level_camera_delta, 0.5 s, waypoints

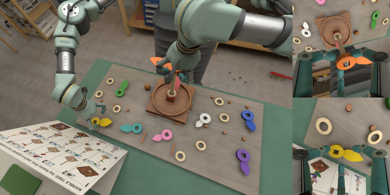R -306 628 233, 0 100 0, 95 0 -33, 64, tips 0 -40 142, 35 20 142, -35 20 142. L 68 416 318, -8 97 21, -100 -9 4, 45, tips 0 35 135, 20 -12 130, -28 -18 134. Base. Camera 684, -9 88 46, 100 10 0

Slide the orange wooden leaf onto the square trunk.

R500500500500500500501t500500501i500500500m500500500 L500611502532500515486t500494498i501499501m505509497 B500500500
